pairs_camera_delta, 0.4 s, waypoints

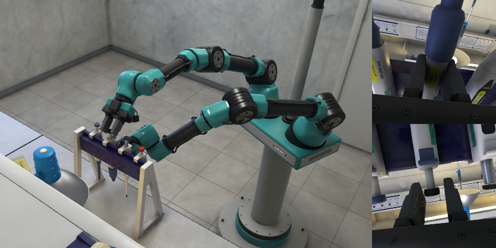R -260 20 1314, -37 88 -29, 90 27 -33, 29. L -264 132 1397, -57 45 -69, 82 36 -45, 24. Camera 1118, 4 -82 -57

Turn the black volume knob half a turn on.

R: position x=-2 y=+0 z=+1 rotation rx=-1.1 ry=+21.1 rz=+14.6 | L: position x=+0 y=+0 z=+0 rotation rx=-0.1 ry=+0.1 rz=-0.1 grip=-24
